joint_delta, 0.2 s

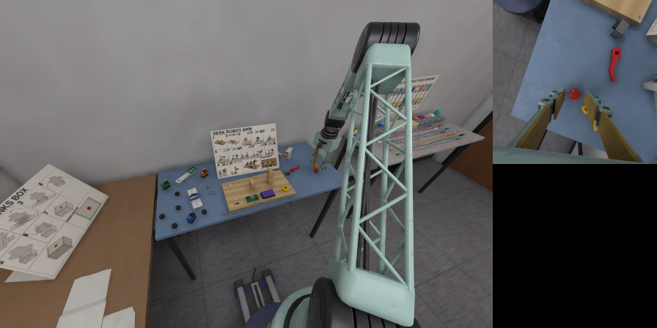R joints 37 56 88 0 36 37, 730 -528 48, 0 0 -100, 96 27 0, 52. Torso joints 149. Base. Camera 60 184 826, 71 -23 -66, -31 -95 0

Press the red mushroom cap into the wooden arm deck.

R501508502500489500500 B500500500
